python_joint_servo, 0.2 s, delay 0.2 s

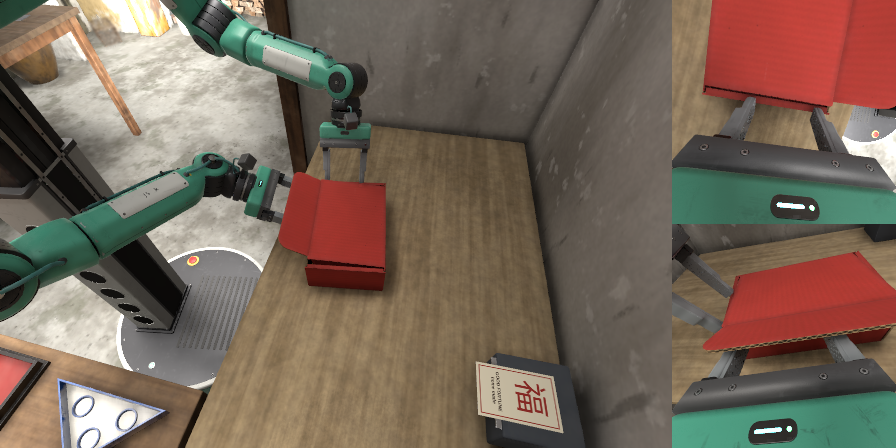R joints 5 13 -64 86 -59 -60 92, 476 -11 82, 91 -1 -41, -2 -100 0, 90. L joints 23 16 -37 76 48 -76 -65, 558 86 85, -1 -41 -91, -100 2 0, 70. Torso joints 903. Base. Camera 596 -500 633, -7 62 -78, 100 7 -3
right.servo_j([0.089, 0.219, -1.115, 1.492, -1.037, -1.043, 1.609])
right.gripper.move(0.090)
left.servo_j([0.399, 0.273, -0.640, 1.332, 0.829, -1.325, -1.132])
left.gripper.move(0.070)
torso.move(0.903)
base.move(0.000, 0.000, 0.000)

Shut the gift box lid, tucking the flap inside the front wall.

right.servo_j([0.093, 0.218, -1.112, 1.490, -1.031, -1.039, 1.606])
left.servo_j([0.398, 0.265, -0.647, 1.308, 0.815, -1.310, -1.131])
torso.move(0.902)
